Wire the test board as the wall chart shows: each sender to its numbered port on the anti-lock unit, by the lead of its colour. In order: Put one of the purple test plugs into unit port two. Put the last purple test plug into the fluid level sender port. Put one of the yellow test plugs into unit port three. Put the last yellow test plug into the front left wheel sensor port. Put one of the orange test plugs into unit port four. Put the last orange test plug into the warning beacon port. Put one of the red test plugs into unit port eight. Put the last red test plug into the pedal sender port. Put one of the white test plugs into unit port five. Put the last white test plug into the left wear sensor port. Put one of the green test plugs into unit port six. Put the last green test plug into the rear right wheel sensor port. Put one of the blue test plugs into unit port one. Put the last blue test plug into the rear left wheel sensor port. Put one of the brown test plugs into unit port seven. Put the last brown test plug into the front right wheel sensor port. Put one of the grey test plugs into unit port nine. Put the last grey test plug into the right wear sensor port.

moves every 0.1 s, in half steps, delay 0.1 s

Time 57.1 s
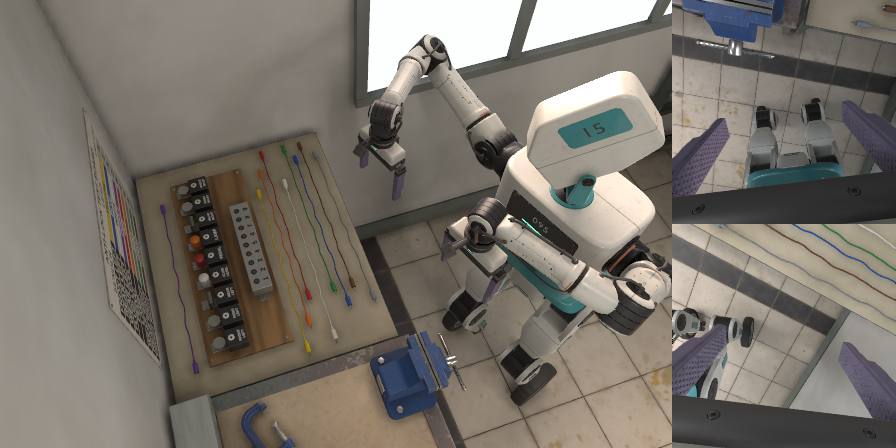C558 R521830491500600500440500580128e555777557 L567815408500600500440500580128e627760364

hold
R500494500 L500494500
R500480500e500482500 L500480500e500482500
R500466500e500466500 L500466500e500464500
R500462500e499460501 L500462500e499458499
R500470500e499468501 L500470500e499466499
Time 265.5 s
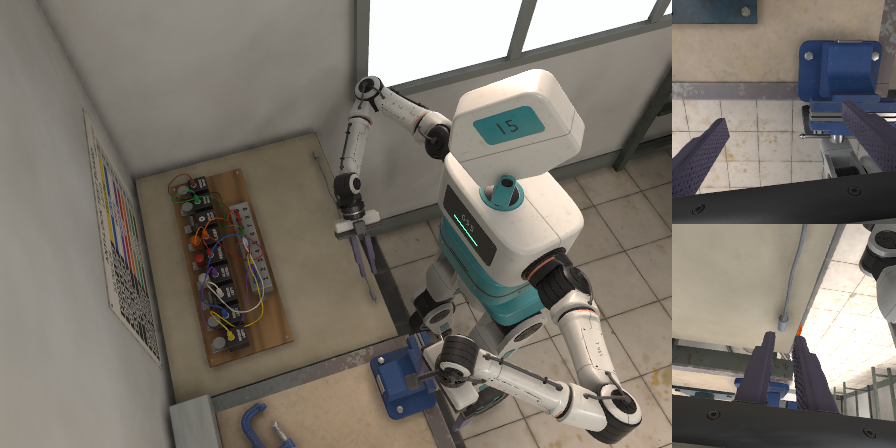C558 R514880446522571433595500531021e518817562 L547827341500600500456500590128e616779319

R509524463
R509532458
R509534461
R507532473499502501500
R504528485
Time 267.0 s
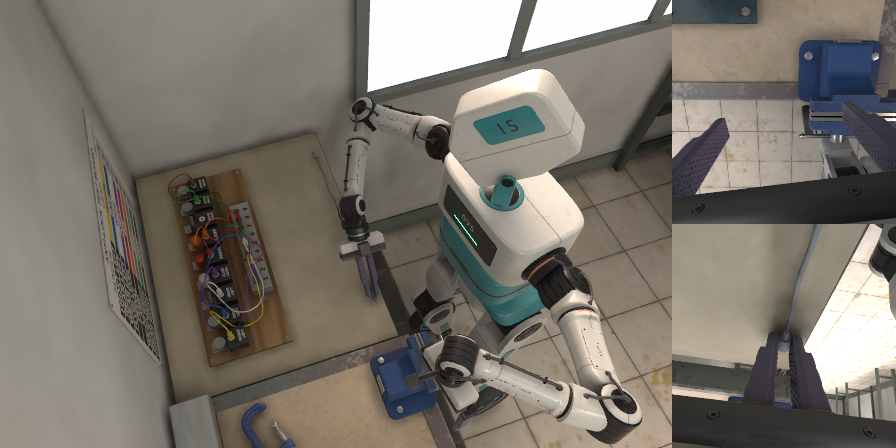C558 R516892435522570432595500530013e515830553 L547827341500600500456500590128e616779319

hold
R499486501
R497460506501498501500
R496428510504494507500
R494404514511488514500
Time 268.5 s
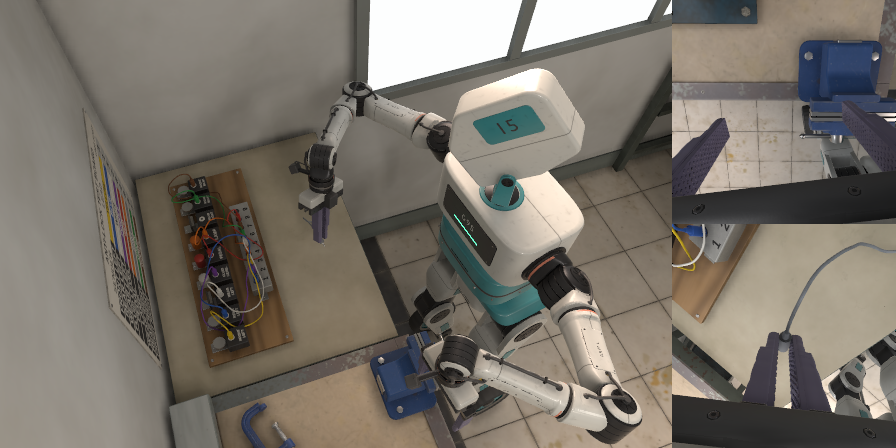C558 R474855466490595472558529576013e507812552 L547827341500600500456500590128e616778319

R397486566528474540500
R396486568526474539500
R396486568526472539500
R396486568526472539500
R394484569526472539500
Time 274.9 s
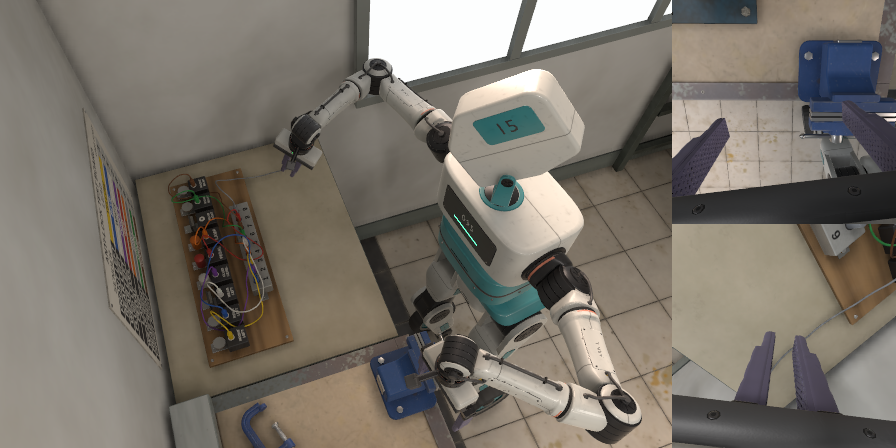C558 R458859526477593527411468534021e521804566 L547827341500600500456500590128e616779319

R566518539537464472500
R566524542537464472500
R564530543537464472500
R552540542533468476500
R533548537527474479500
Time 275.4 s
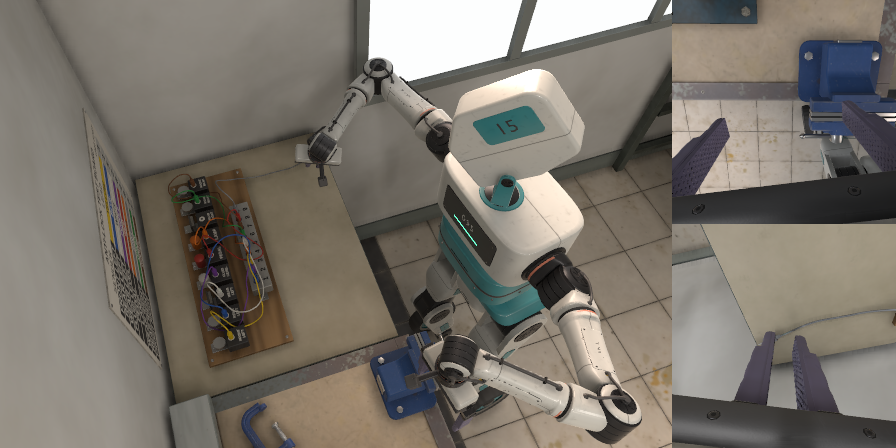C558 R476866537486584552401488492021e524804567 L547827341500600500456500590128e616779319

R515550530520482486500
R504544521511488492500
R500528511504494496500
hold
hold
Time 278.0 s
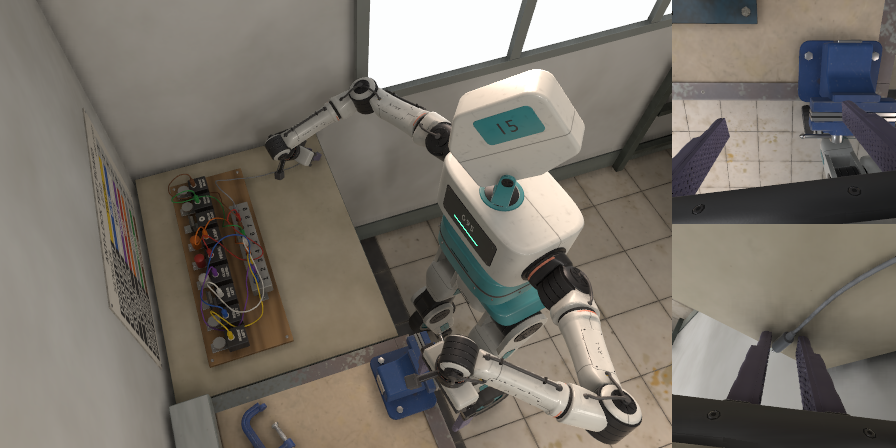C558 R473892567537577552418500558029e514815558 L547827341500600500456500590128e616779319

R500502500500500500471
hold
hold
hold
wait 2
R500500500
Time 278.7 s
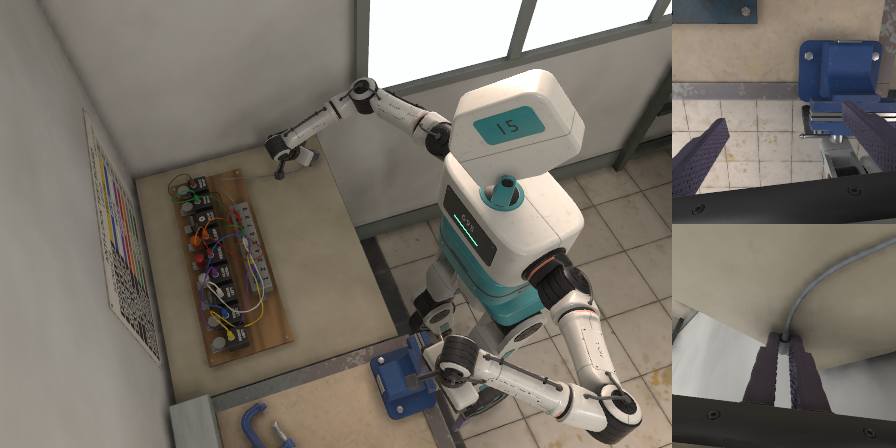C558 R473892567537577552418500558012e514815558 L547827341500600500456500590128e616779319

R499480499
R494454494499500501500
R492424489491502508500
R489402486483504514500
R478396477477504519500
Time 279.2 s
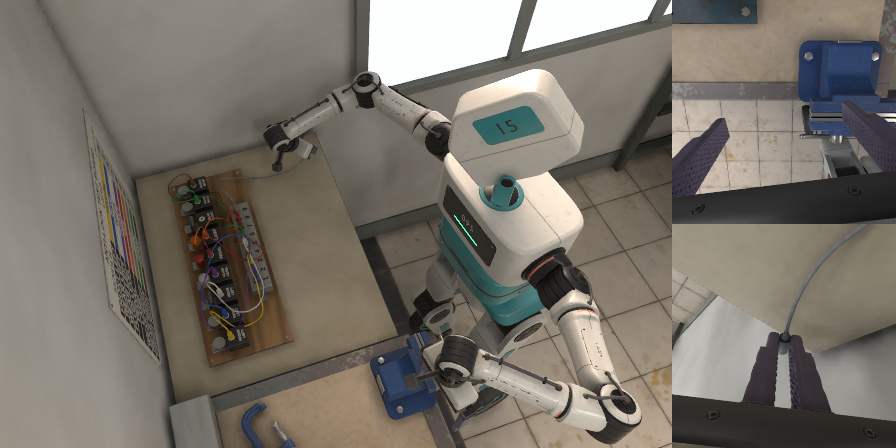C558 R471877565532583546419499559012e518809563 L547827341500600500456500590128e616778319

R460400464474504522500
R436422448471504525500
R416450434470506526500
R405470425467506529500
R401480423467504532500
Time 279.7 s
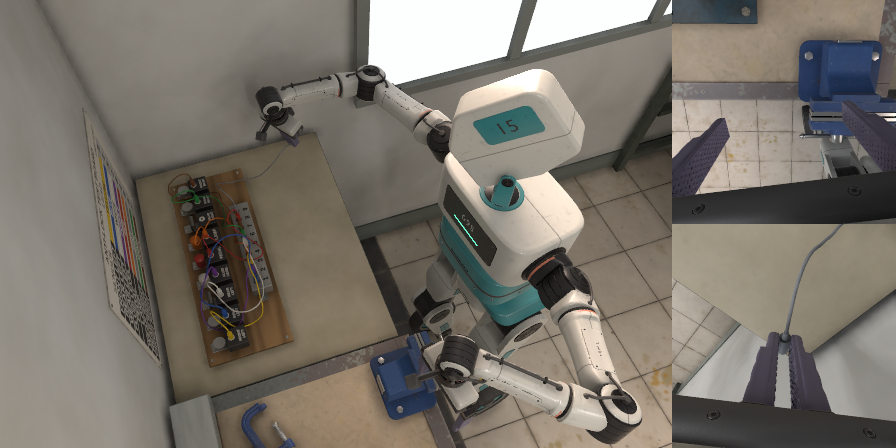C558 R452858549512597519423497563012e515807560 L547827341500600500456500590128e616779319

R401482423466504533500e479500481
R402482425464506535500e483496486
R402482425464506535500
R401484423464506535500
R401484423464506535500
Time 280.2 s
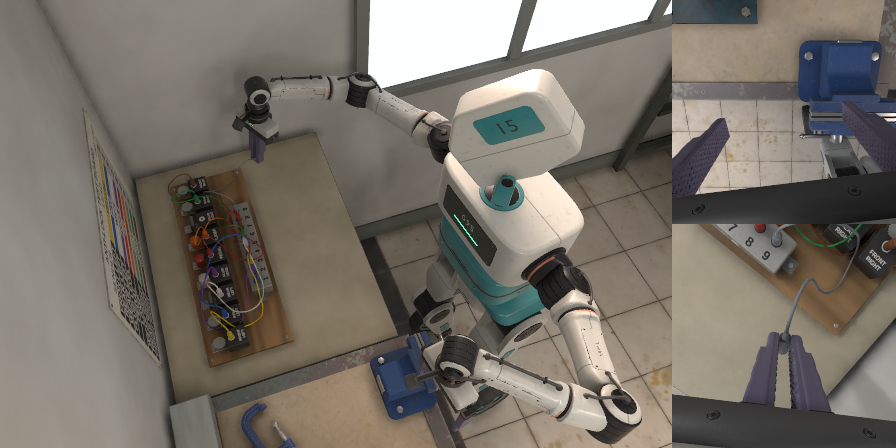C558 R426853528481597486427496568012e509808555 L547827341500600500456500590128e616778319

R399484425464506535500
R398484423466504533500
R399486422467504532500
R399496422468506531500
R402510425470506529500
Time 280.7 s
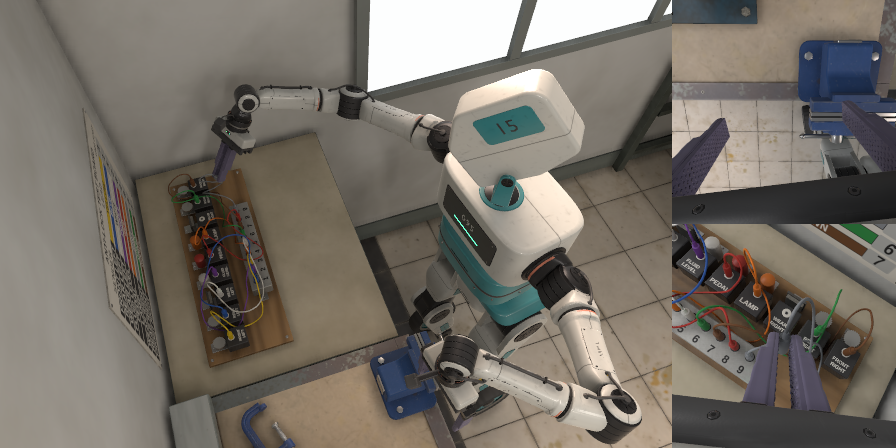C558 R399849507454579459431498573012e502813545 L547827341500600500456500590128e616779319

R422546442473504526500e489538469
R451586464477504522500
R476594487486504517500
R493582498
R501564501
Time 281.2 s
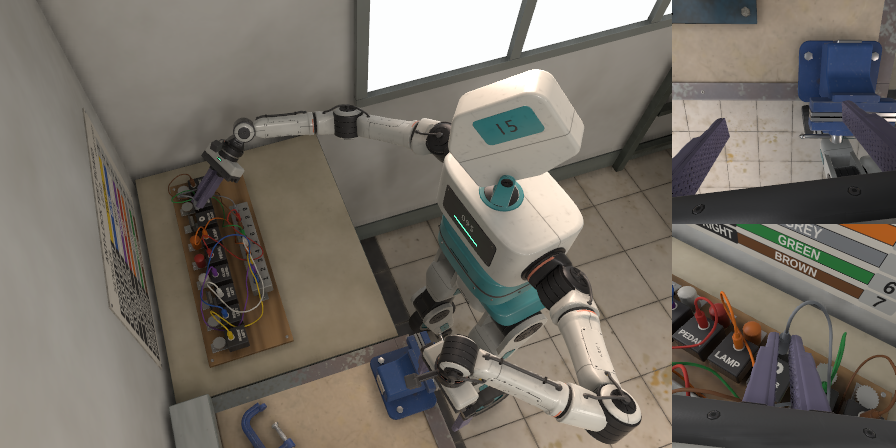C558 R386867498441562448433500575012e501825540 L547827342500600500456500590128e616779319

R503548500
R500528500
hold
R501502501
hold
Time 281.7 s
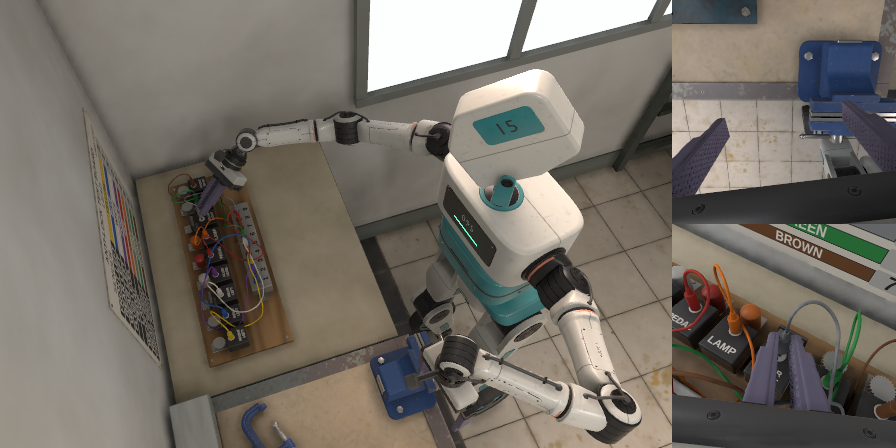C558 R387874498441562448434499575012e501827538 L547827341500600500456500590128e616779319

hold
R499500499499500499500
R500502497
R500506497
R500512500
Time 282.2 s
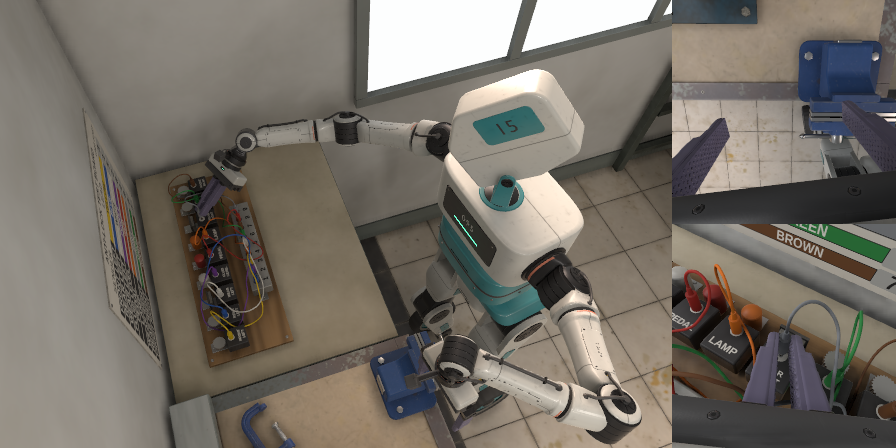C558 R387874498442562448434500575012e501828538 L547827341500600500456500590128e616779319

R500518500
R500522500
R503532500503500497500
R504540501504500493500
R507546502506500492500
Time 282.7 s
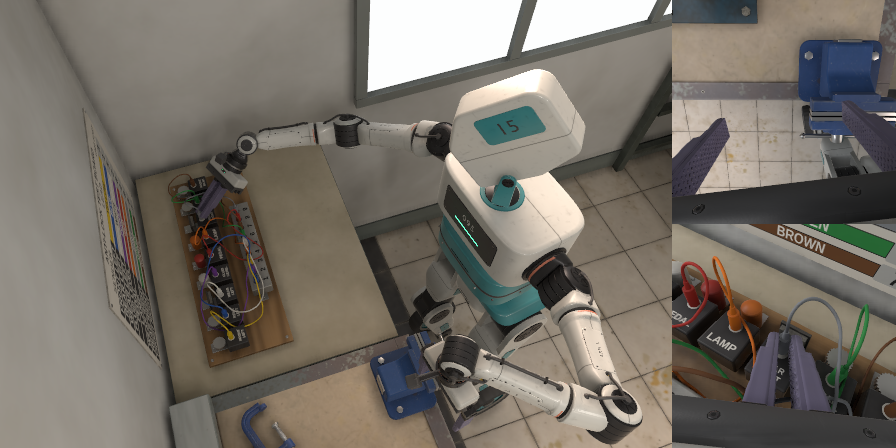C558 R387877498441561447434500575012e501829536 L547827341500600500456500590128e616779319

R507552502507500490500
R508546500
R507542502
R504522501503498494500
R503502500501498499500
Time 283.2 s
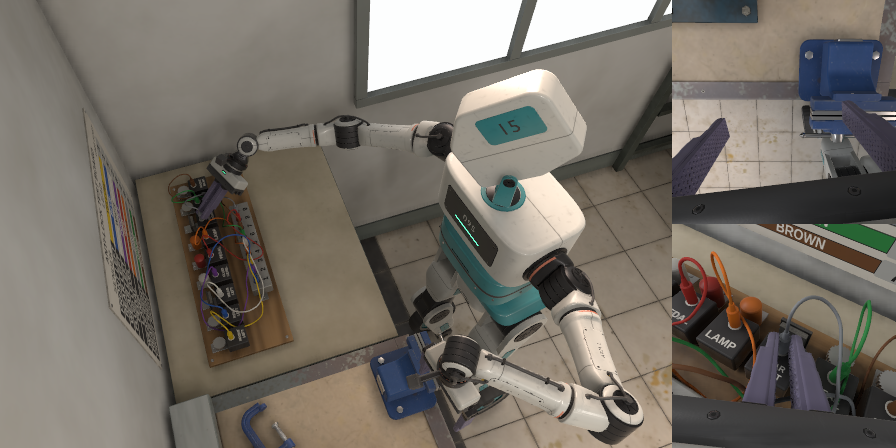C558 R387878498441561448434500575012e501830536 L547827341500600500456500590128e616779319

R501496499
hold
hold
hold
R501496501499500501518
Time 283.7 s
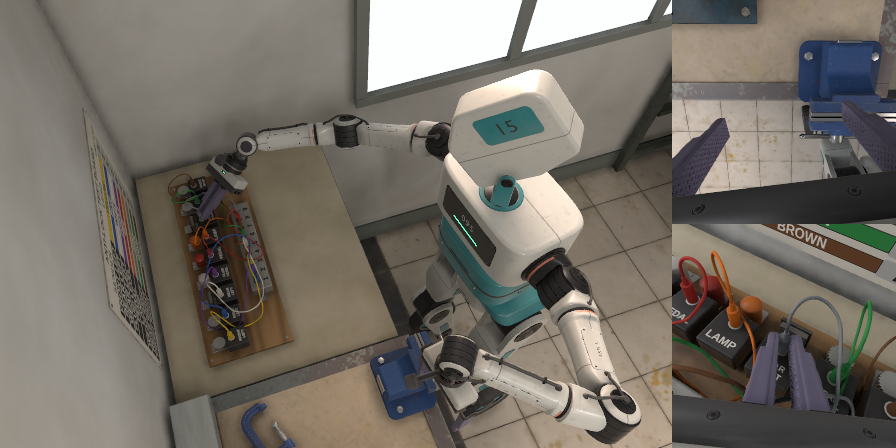C558 R387878498442562448434500575012e501829536 L547827341500600500456500590128e616779319

hold
hold
hold
R501498501
R507478507501500499500
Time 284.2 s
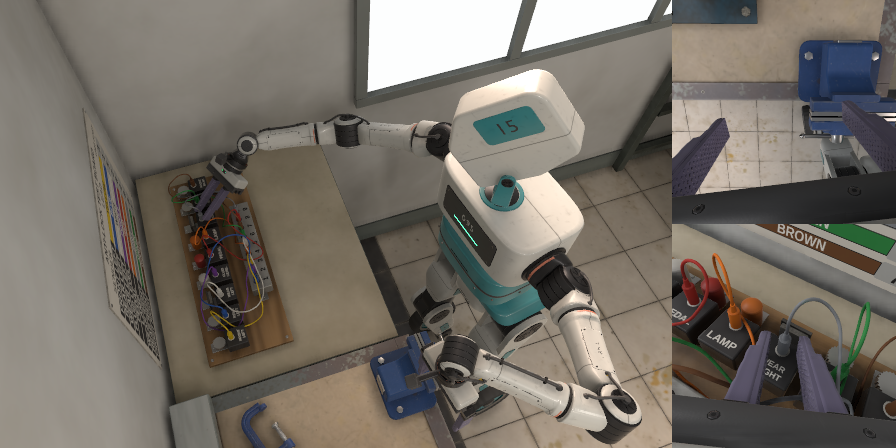C558 R387877498441562448434500575030e501829537 L547827341500600500456500590128e616779319

R517452514
R529420522e526464558
R542404520e533454568
R566412502e551452579
R591436476
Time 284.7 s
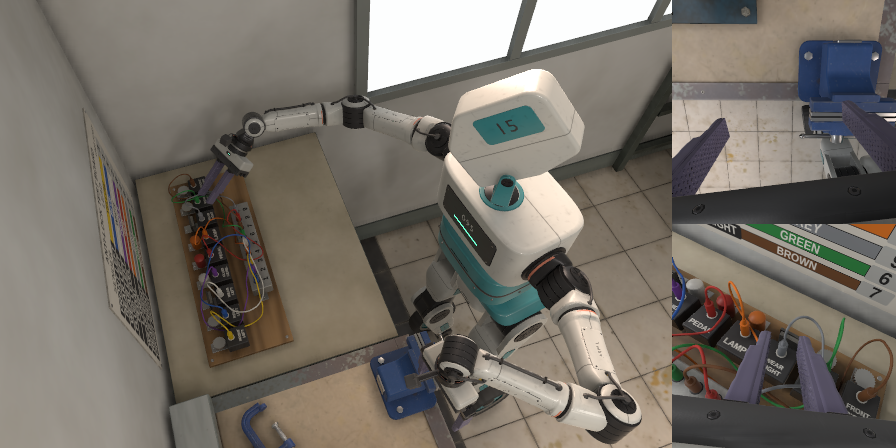C558 R397857502441562449434499575030e510820553 L547827341500600500456500590128e616779319

R605470451
R613498435
R616512427
R616514427
R600512436
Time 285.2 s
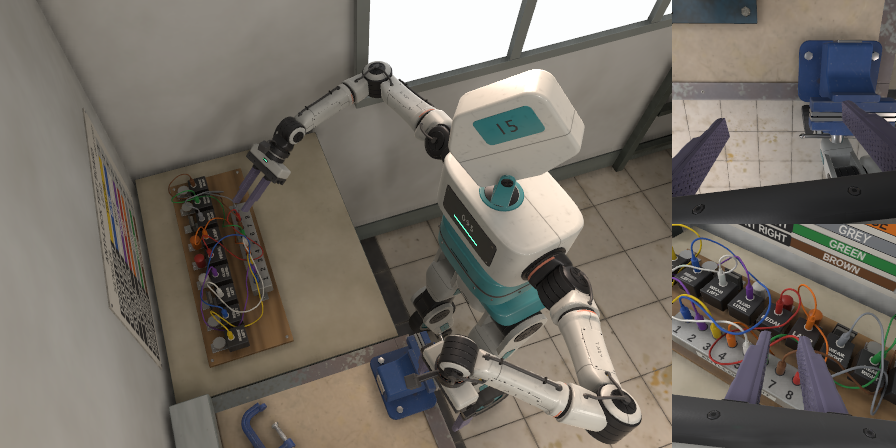C558 R427855486441563449434499576030e525805568 L547827341500600500456500590128e616779319

R577510450
R543506470
R514504489499498499500
R501502499
hold
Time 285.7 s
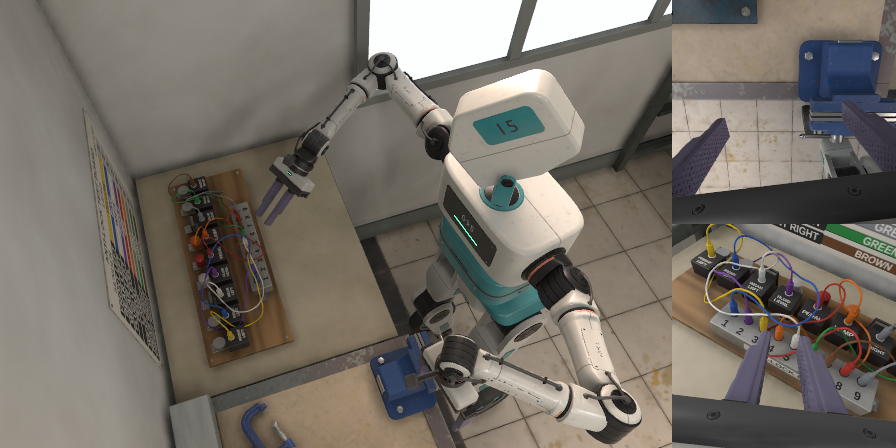C558 R438856479441563448434500575030e527802569 L547827341500600500456500590128e616779319

hold
hold
hold
hold
hold
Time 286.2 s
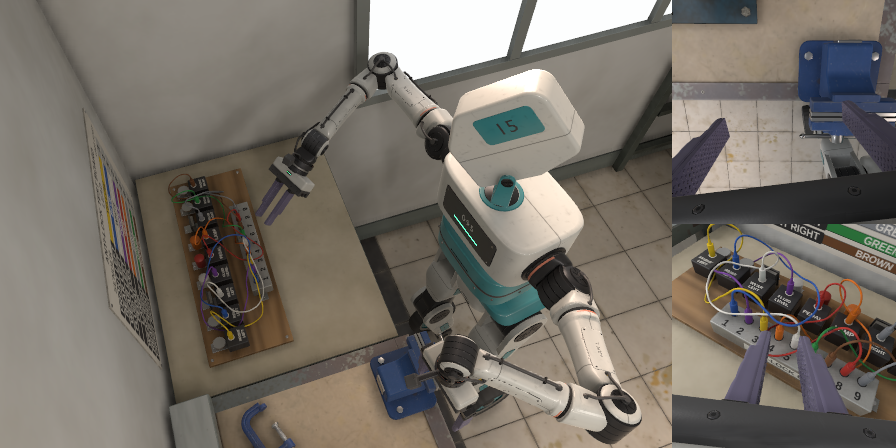C558 R438856479442563448434500575030e527802569 L547827341500600500456500590128e616779319

hold
hold
hold
hold
hold
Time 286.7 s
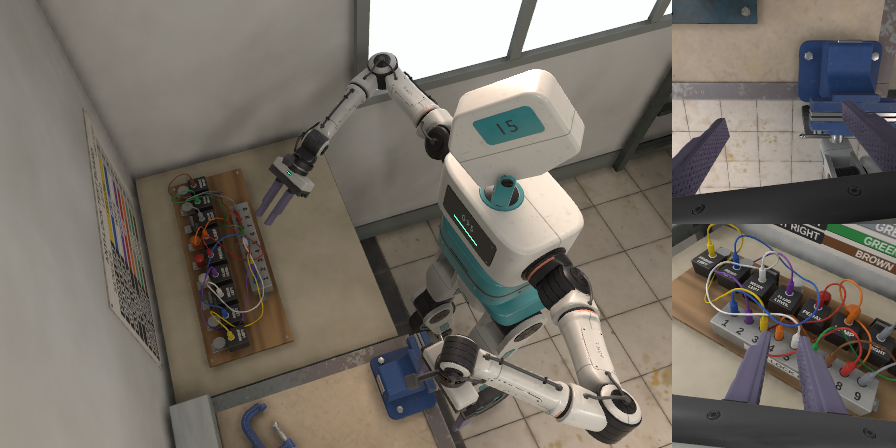C558 R438856479442563448434500575030e527802569 L547827341500600500456500590128e616779319

done
